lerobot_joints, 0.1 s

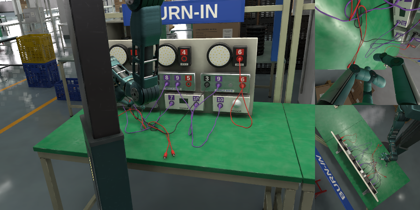R joints -106 2 109 -8 -109 124, 112 270 171, 69 -19 -70, 64 -31 70, 37, tips 0 30 106, 22 13 153, -22 13 153. Torso joints 830. Base. Camera -232 -895 676, 32 87 -39, 93 -37 -7
{"j1.pos": -105.7, "j2.pos": 1.6, "j3.pos": 108.9, "j4.pos": -7.7, "j5.pos": -108.9, "j6.pos": 123.9, "grip.pos": 25, "thumb_x.pos": 0.0, "thumb_y.pos": 29.9, "thumb_z.pos": 105.9, "index_x.pos": 22.3, "index_y.pos": 12.9, "index_z.pos": 152.8, "middle_x.pos": -21.8, "middle_y.pos": 12.6, "middle_z.pos": 152.7, "t1.pos": 830.0, "forward.pos": 0.0, "left.pos": 0.0, "turn_left.pos": 0.0}

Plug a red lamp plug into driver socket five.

{"j1.pos": -102.5, "j2.pos": -0.5, "j3.pos": 108.5, "j4.pos": -7.5, "j5.pos": -108.0, "j6.pos": 137.5, "grip.pos": 25, "thumb_x.pos": 0.0, "thumb_y.pos": 29.8, "thumb_z.pos": 106.0, "index_x.pos": 22.4, "index_y.pos": 12.5, "index_z.pos": 152.8, "middle_x.pos": -22.0, "middle_y.pos": 12.7, "middle_z.pos": 152.9, "t1.pos": 829.9, "forward.pos": 0.1, "left.pos": 0.0, "turn_left.pos": 0.0}
